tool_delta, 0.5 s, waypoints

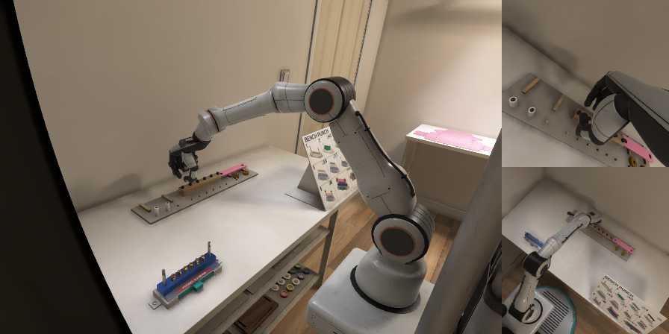R -224 528 1022, 1 100 0, -77 1 64, 7, tips 24 46 155, 25 87 157, 9 61 106, -14 57 94, -30 56 85. Base. Camera 1406, 3 41 91, 100 -7 0

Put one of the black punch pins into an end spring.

R496510501499500500499t500500499i500500500m500500500r500500500l500500500 B500500500
